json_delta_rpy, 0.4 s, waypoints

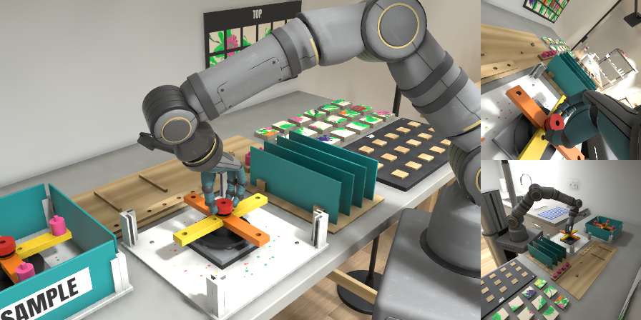R 443 133 81, 0 0 -100, -33 -95 0, 26, tips 14 19 105, 21 57 106, 6 58 106. Base. Camera 133 714 478, 39 -81 -43, -90 -43 0

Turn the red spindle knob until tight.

{"arm": {"position": {"x": -0.5, "y": -0.3, "z": 0.7}, "rotation": {"roll": -0.1, "pitch": 0.0, "yaw": -1.4}, "grip": 0.43, "thumb": {"thumb_x": -0.5, "thumb_y": -5.6, "thumb_z": 0.0}, "index": {"index_x": -0.5, "index_y": 7.6, "index_z": 0.1}, "middle": {"middle_x": 0.0, "middle_y": 5.9, "middle_z": 0.0}}}
